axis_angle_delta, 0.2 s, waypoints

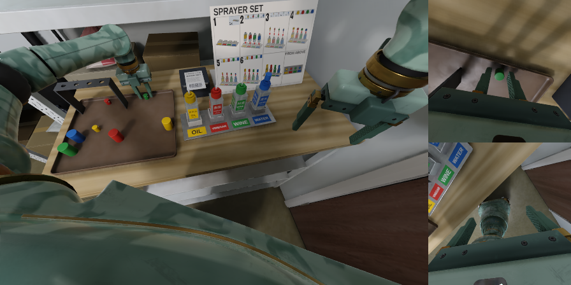R 397 -156 201, -1 0 -100, 0 -100 0, 110. L 529 458 23, 0 -1 -100, 53 -85 1, 34. Base. Head 18 60. Camera 153 21 458, 48 15 -87, 31 -95 0

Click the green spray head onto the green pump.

right position: 0.0 0.0 0.0
left position: 0.0 0.0 -0.3; rotation: 0.75 -0.63 0.17 0.1
base: 0.0 0.0 0.0
